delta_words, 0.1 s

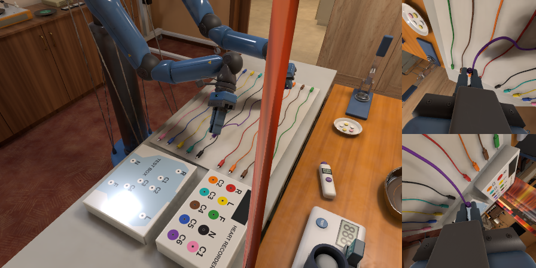R 38 566 663, -25 72 -64, 45 -50 -74, 11. L 358 597 989, 48 82 33, -82 27 51, 12. Base. Camera 677, -1 66 75, 100 1 0

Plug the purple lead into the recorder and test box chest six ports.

R left 1 up 13 away 5 cw 7 tipright 11 close 11 L up 8 near 44 tipnear 9 ccw 1 tipleft 1 close 11 B500500500
